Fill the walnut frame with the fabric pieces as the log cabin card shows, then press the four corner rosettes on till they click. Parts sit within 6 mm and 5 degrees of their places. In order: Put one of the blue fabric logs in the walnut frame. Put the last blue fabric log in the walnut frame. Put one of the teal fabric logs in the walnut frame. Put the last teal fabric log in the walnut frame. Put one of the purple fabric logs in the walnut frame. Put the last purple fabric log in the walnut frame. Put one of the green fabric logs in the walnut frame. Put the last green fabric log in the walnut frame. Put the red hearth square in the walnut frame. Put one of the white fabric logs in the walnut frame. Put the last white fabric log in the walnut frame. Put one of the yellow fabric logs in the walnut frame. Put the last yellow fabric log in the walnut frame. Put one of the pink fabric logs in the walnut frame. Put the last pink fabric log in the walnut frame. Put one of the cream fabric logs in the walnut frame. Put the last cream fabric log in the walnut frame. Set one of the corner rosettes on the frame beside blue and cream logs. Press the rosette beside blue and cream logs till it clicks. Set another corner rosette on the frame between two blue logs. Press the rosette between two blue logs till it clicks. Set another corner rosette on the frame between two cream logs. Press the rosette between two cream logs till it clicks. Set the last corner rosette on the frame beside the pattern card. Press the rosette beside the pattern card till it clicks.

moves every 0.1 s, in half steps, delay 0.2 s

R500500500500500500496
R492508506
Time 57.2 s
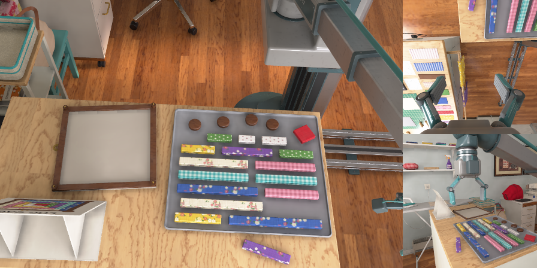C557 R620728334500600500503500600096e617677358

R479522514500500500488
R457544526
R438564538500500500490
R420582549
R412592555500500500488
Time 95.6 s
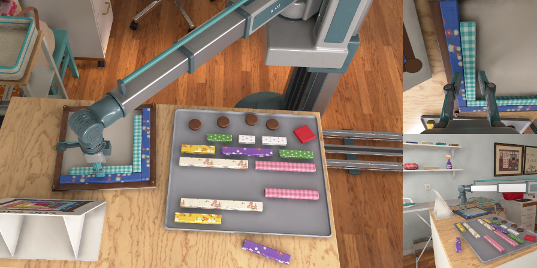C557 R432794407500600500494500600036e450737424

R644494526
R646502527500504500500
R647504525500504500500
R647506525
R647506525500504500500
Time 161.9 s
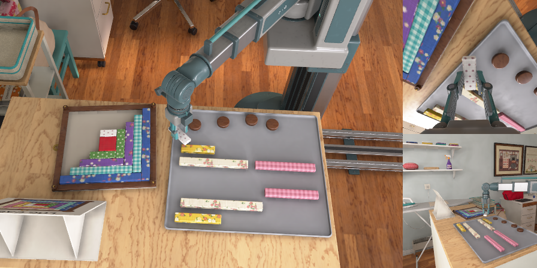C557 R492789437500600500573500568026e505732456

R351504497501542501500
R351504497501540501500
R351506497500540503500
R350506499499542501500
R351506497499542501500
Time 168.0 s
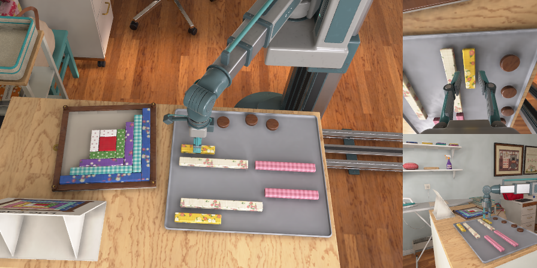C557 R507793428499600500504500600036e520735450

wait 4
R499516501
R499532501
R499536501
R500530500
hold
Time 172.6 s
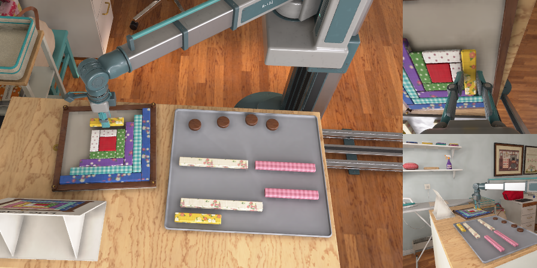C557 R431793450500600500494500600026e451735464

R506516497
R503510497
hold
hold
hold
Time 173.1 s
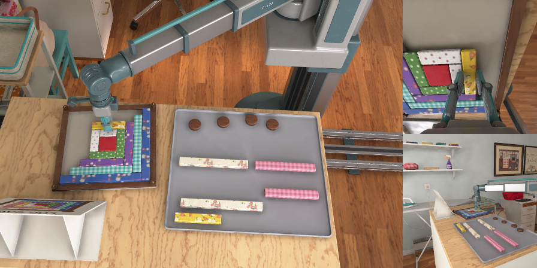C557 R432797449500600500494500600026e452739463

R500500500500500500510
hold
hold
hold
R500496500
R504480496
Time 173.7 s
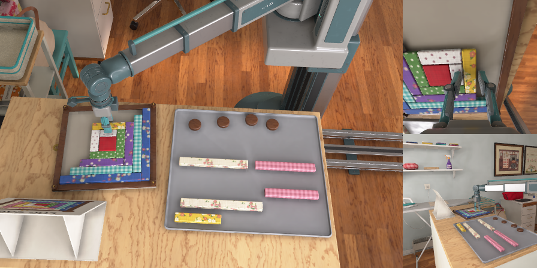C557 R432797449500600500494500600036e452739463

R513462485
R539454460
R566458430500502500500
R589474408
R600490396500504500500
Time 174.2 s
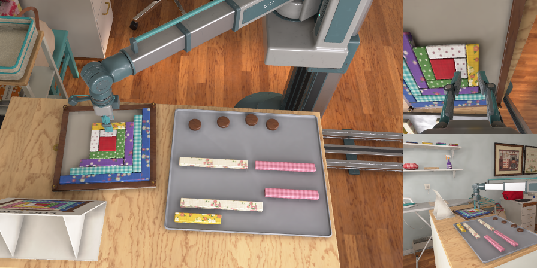C557 R435792445500600500494500600036e454735461

R604500392
R606504389499504499497
R605506387499504499500
R606506389499504499500
R606506389500504500500
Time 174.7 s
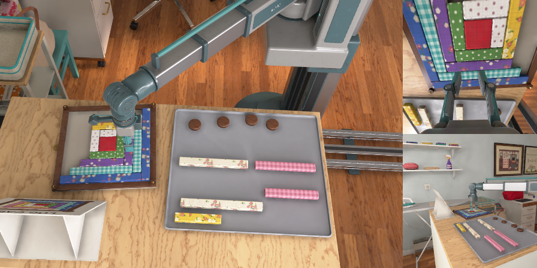C557 R455790424500600500496500600034e471733444

R608506387500504500500
R608506387500504500500
R606506389499504499500
R606506389499504499500
R606506389499504499500
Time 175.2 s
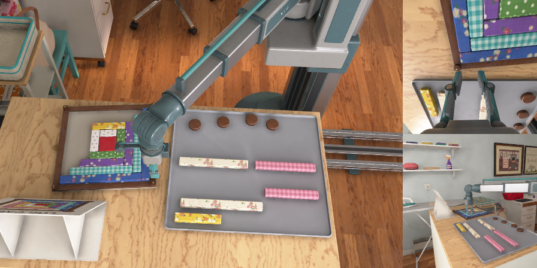C557 R476791402500600501499499600033e489734424

R606506389500504500500
R605506390500504500500
R598506398
R585504409499504499500
R562504435
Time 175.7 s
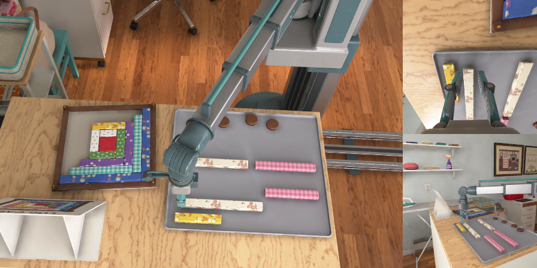C557 R495792382500600501502499600033e507735403

R540502458
hold
R508500491
hold
hold
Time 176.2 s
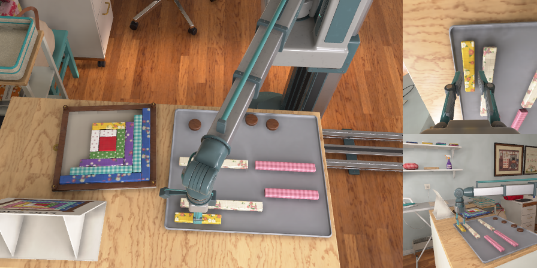C557 R507793369500600500504500600033e517736392

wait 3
R500516500
R500530500
R500536500
R500530500
hold
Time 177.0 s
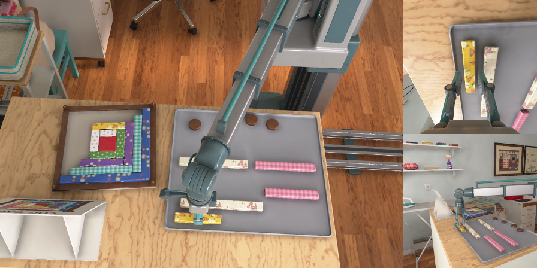C557 R508794368500600500504500600033e517737391

R500508500
hold
R500500500500500500487
hold
hold
hold
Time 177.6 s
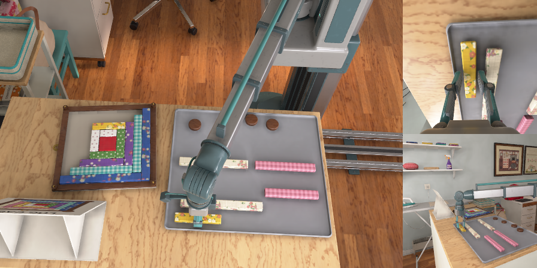C557 R508798368500600500504500600033e517741391

hold
hold
R500498500500500500490
R500480500500500500490
R496460502500502500490
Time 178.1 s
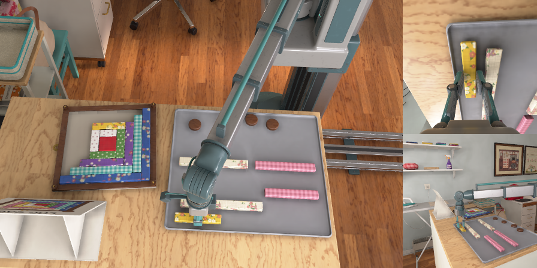C557 R508798368500600500504500600027e517741391

R475440518500512500500
R448434537500524500500
R421448555500536500500
R403470568500542500500
R395490575500546500500
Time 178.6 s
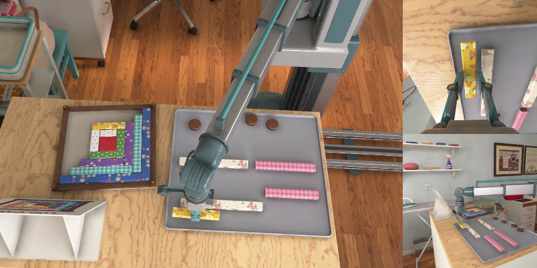C557 R505791370500600500509500600026e515734393

R389498578501548501500
R388502579501550501500
R388504579501550501500
R391506579500550500500
R391506579500550500500
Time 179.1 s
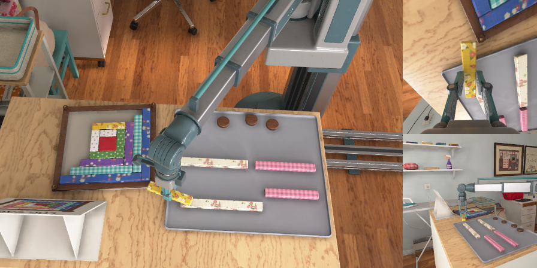C557 R486787383500600500536500593026e497731406

R391506579500550500500
R388506579501550501500
R388506579501550501500
R388506579501550501500
R389506578500550500500
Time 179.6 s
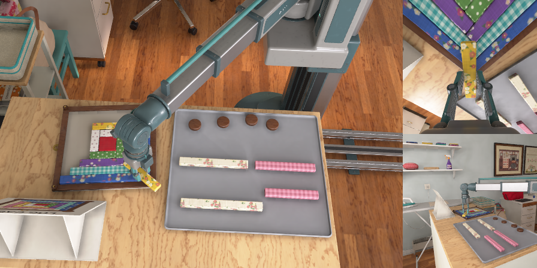C557 R464788399501600500566500575026e477732420

R389506578499550501500
R389506578499550501500
R391506579501550501500
R391506579501550501500
R392506577500548500500
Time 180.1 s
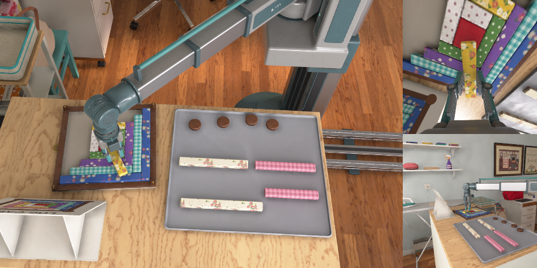C557 R439790416500600500589500545026e457733434

R400506571500544500500
R414504562500538500500
R438504544501528501500
R462502527501518501500
hold
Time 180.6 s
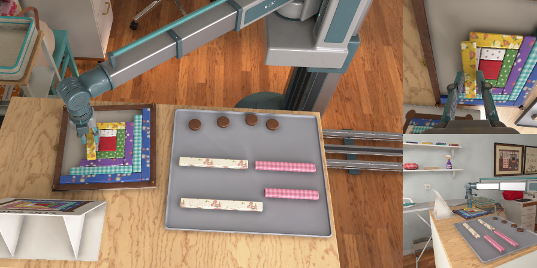C557 R420791430500600500599500517026e438734447

R492500506
hold
hold
hold
hold
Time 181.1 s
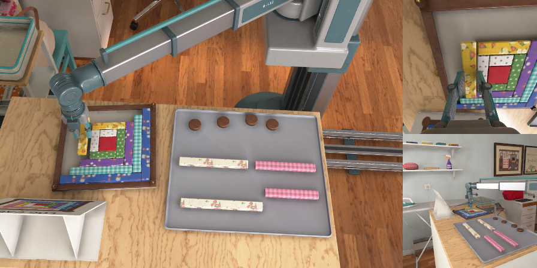C557 R414791435500600500600500506026e434734449

hold
R503512497
R504522496
R505530494
R507530493
R505522494
R504516496
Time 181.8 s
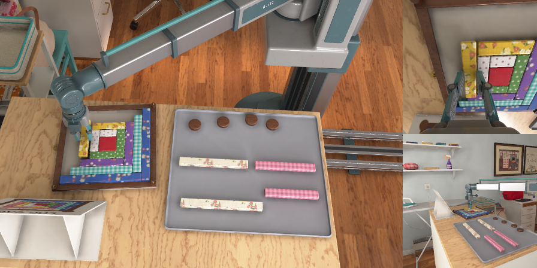C557 R414794434500600500600500506026e434736449

hold
R501504499
hold
hold
R500500500500500500510
hold
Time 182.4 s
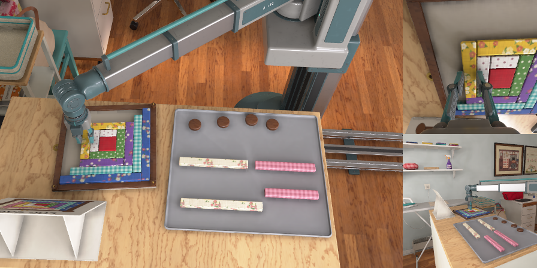C557 R415797434500600500600500506026e435739448

hold
hold
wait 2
R504490498
R510470498500498500500
R535456491500492500500
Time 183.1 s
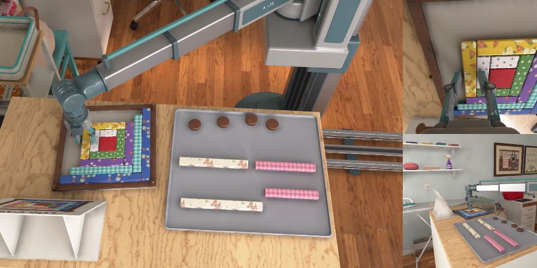C557 R415797434500600500600500506036e435739448

R573454482500482500500
R609464472500472500500
R633480467500466500500
R643492462500464500500
R645500462500462500500
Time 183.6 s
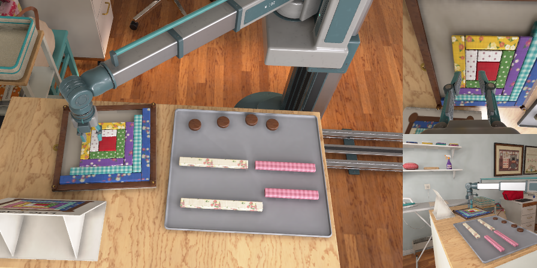C557 R424790431500600500599500514036e444733446

R647502460499462499500
R648504462499462499500
R650504460499462499500
R648504462501462499500
R648504462501462499500
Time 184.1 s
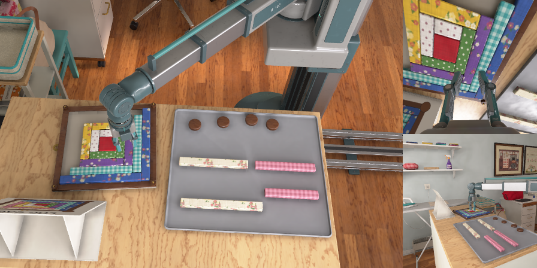C557 R453789423500600500592501539036e471733441

R648504462501462499500
R648504462500462500500
R648504462499462499500
R648504462499464499500
R648504462499464499500
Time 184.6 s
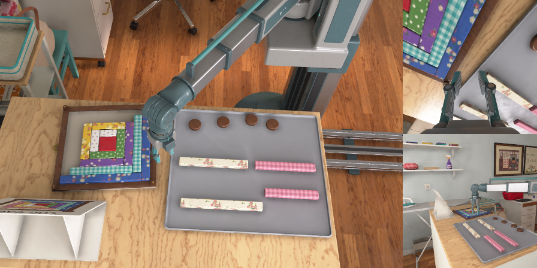C557 R483790416500600500578500562036e498733435

R648504462500462500500
R648504462500462500500
R647504460501462499500
R647504460501462499500
R648504462500462497500
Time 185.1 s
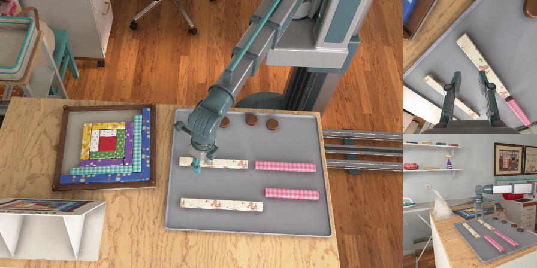C557 R510791408499600500562501579036e524734430

R648504462499462499500
R648504462499462499500
R648504462500462500500
R648504462500462500500
R648504462501462499500
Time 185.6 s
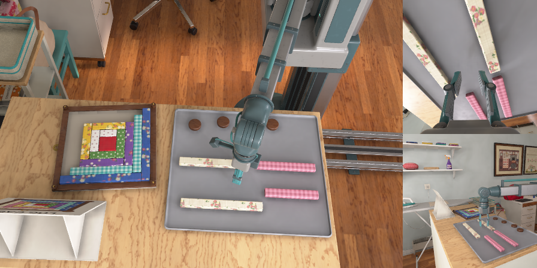C557 R542792400500600500537500593036e550735424

R641504463500464497500
R629504465500468497500
R603502472499474499500
R571500481499482499500
R540500488
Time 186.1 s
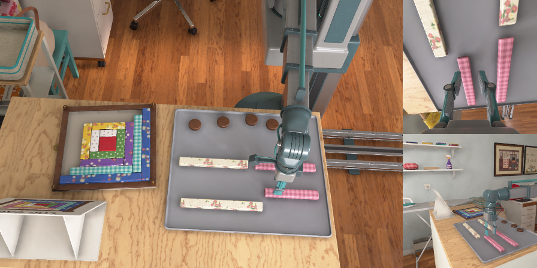C557 R568793393500600500514500599036e574735417

R518500495
hold
hold
hold
hold
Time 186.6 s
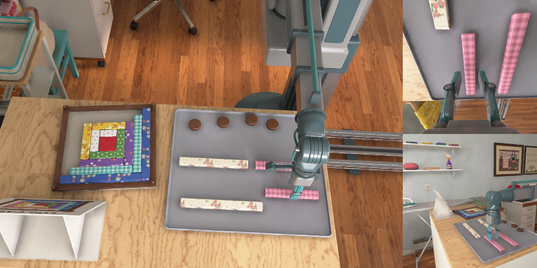C557 R580793389500600500504500600036e582735415

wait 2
R500516500
R500532500
R499538501
R500530500
R499518501
hold
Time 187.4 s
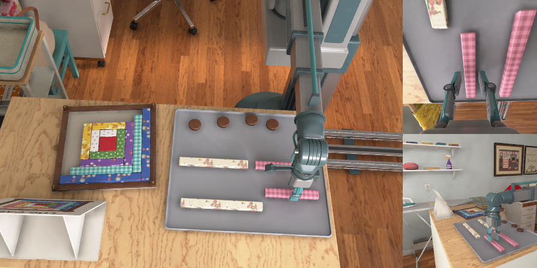C557 R580796389500600500504500600036e582739415

R500502500
hold
R500500500501500501484
hold
R500500500
R500500500500500500500
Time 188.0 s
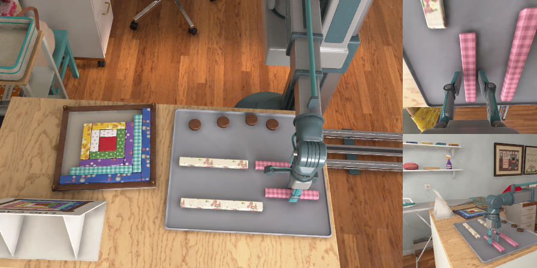C557 R580799390500600500504500600036e582740415

hold
hold
R500488500500500500490
R500468500500500500490
R482446508500500500490
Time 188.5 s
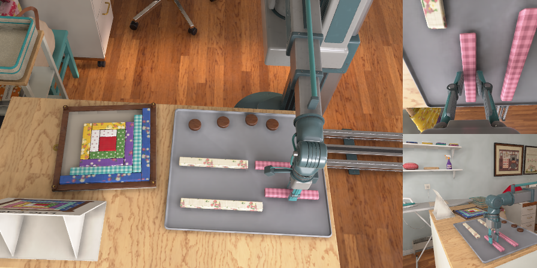C557 R580799390500600500504500600026e582740415

R453434522500498500500
R418440537
R391458549500498500500
R373480557500498500500
R364494560
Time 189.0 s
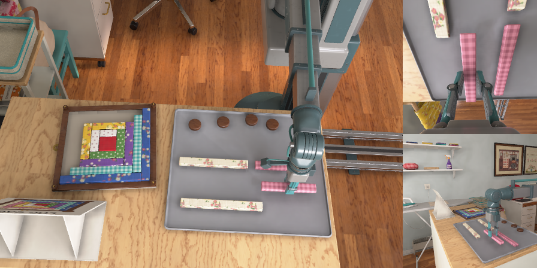C557 R575789392500600500503500600026e577732417

R363502562500498500500
R363504562
R363504562501496501500
R361504561
R361504561
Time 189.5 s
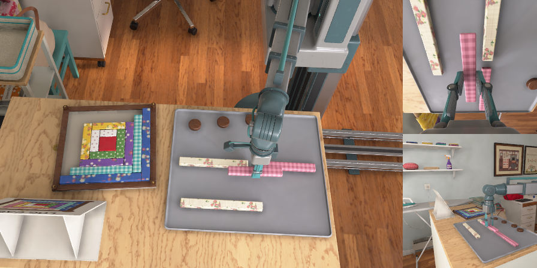C557 R548787404501600500502500600026e555731428

R361504561501498501500
R363504562
R363504562499496501500
R363506562
R361504563
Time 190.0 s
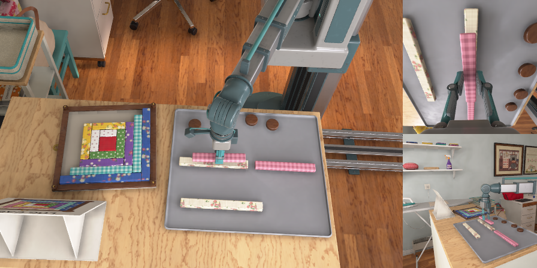C557 R521788416501600500500500600026e531731438

R360504562501498501500
R361504561501498501500
R361504561501496501500
R363506562
R363504562
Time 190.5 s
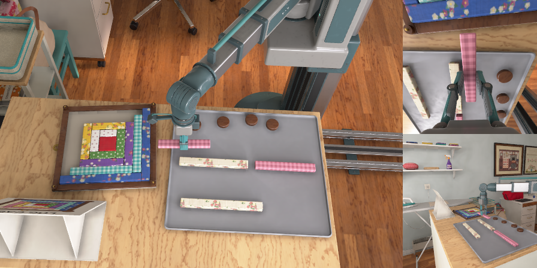C557 R496789427500600500498500600026e508732449

R363504562500498500500
R363504562
R363506562501496501500
R361506563
R361504563
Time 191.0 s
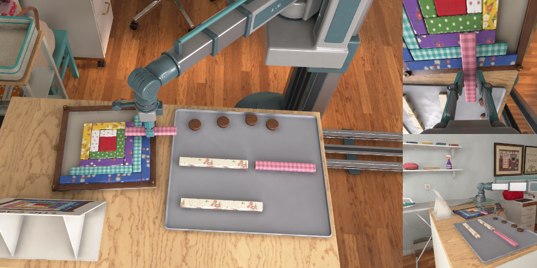C557 R465790441501600500496500600026e483733458

R368504559500498500500
R381504554
R406504541500498500500
R436502529
R464500516
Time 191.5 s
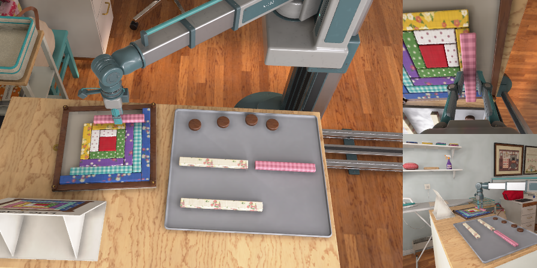C557 R438791453501600500495500600026e458734468

hold
hold
hold
hold
hold
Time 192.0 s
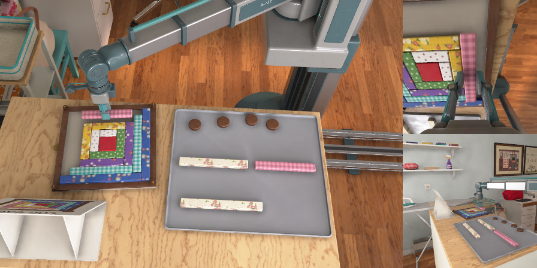C557 R430791457500600500494500600026e451734470

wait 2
R500512500
R501524499
R504532496
R507530493
R507522495
R506516497
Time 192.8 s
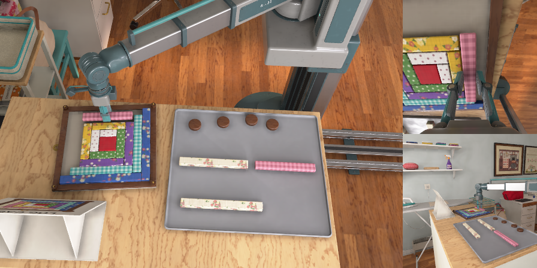C557 R430794457500600500494500600026e451736470

hold
R501504499
hold
hold
R500500500499500501510
hold
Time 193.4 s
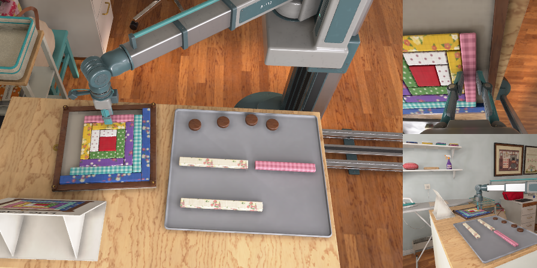C557 R431797456500600500494500600026e452739470

hold
hold
hold
hold
R504490498
R508472497
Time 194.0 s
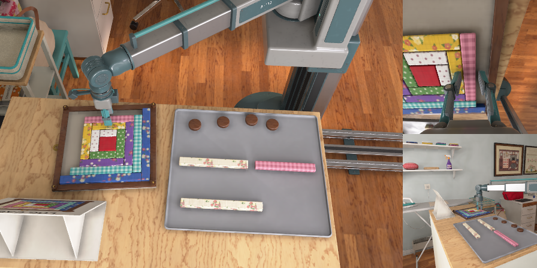C557 R431797456500600499494500600036e452739470

R531458490
R566454481
R602462471500502500500
R627478464
R637492462501504499500
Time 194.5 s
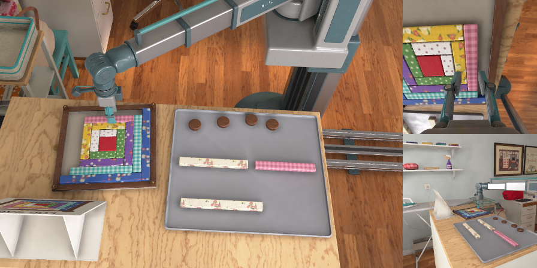C557 R435792455500600499494501600036e456735469

R641500461
R642504459
R642504459500502500500
R642504459
R642504459500504500500
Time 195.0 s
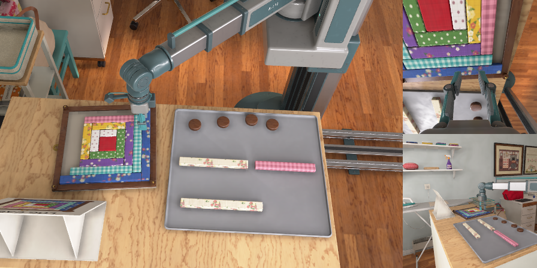C557 R464789446500600500496500600036e480733463

R642504459
R643504462499504499500
R643504462
R643504462499502499500
R642504459
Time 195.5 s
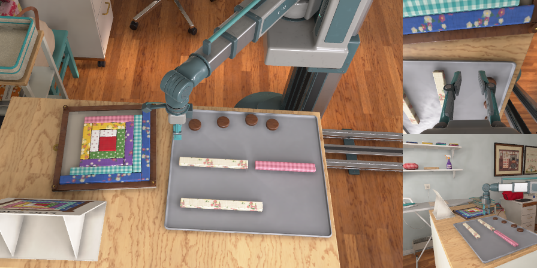C557 R493790438499600500498500600036e506733458

R642506459500502497500
R642506459500504497500
R642504459
R642504459500504500500
R642504459
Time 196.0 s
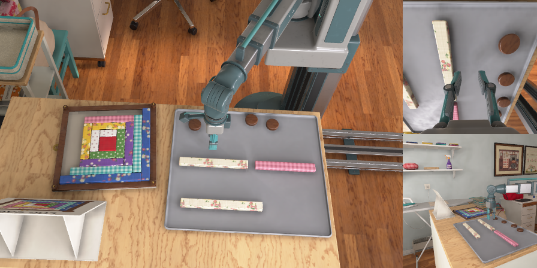C557 R522791430500600500500500600036e531734452

R641504461
R641504461499502499500
R641504461
R644504460500504497500
R637504462
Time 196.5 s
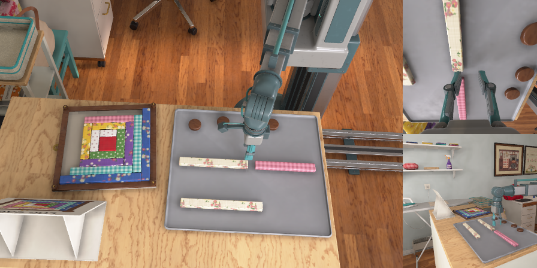C557 R550792422499600500502500600036e555735446

R623504466
R595502473499502499500
R566502481
R536500490
hold
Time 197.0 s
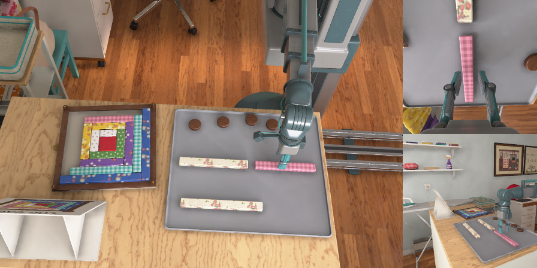C557 R573793415500600500503500600036e577735440

hold
hold
hold
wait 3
R500516500
R500532500
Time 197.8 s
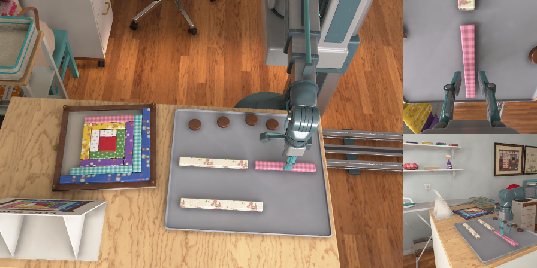C557 R578793414500600500504500600036e580735439

R500538500
R500530500
R500518500
hold
hold
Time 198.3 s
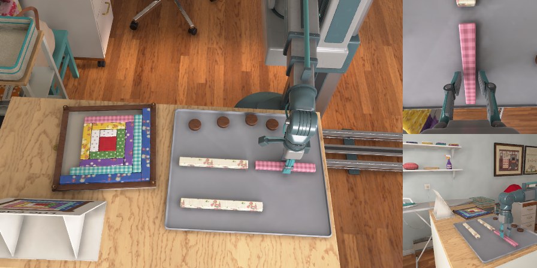C557 R578798414500600500504500600036e580740439

hold
R500500500500500500484
hold
hold
hold
hold
